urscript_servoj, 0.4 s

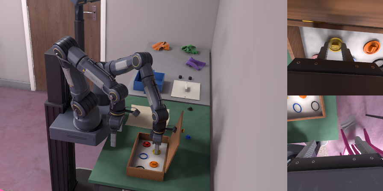R joints 24 -9 -4 114 -20 66 -22, 279 -403 1056, 0 0 -100, 0 -100 0, 110. L joints -41 73 -5 76 -15 45 51, 447 -134 809, 0 0 -100, 1 -100 0, 35. Torso joints 534. Base. Camera 558 -1640 1968, -12 87 -48, 98 17 7
servoj([0.4264, -0.1541, -0.0737, 1.9912, -0.3473, 1.1545, -0.3825]) # right
rq_move(0) # right
servoj([-0.7129, 1.2678, -0.0949, 1.3256, -0.2561, 0.7869, 0.8826]) # left
rq_move(173) # left
set_torso([0.534])
set_base([0.000, 0.000, 0.0000])

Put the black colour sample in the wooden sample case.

servoj([0.4396, 0.0465, -0.1011, 1.7993, -0.3251, 1.1326, -0.4253]) # right
servoj([-0.7106, 1.0847, -0.1374, 1.4514, -0.2165, 0.8317, 0.9597]) # left
set_base([0.000, 0.000, 0.0001])
